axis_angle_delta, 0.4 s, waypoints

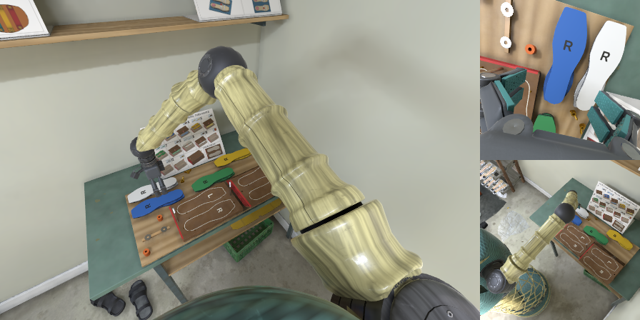R 831 45 132, 0 0 -100, 100 7 0, 112. Base. Camera 125 -36 844, 67 -32 -67, -43 -90 0

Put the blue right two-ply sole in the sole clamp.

position: 0.1 0.0 -4.2; gripper: 7.4
base: 0.0 0.0 0.0
